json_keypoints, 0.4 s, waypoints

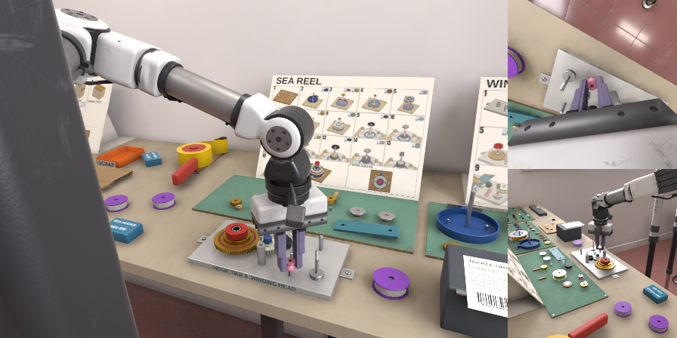R 539 -187 36, 0 0 -100, -47 88 0, 16. Base. Camera 44 -266 411, 89 24 -38, 24 -97 -5
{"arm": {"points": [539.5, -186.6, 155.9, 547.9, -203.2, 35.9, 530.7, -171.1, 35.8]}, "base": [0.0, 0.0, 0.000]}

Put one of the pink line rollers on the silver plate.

{"arm": {"points": [539.6, -186.3, 145.0, 544.1, -195.6, 25.0, 534.6, -178.0, 24.9]}, "base": [-0.2, 0.0, 0.000]}
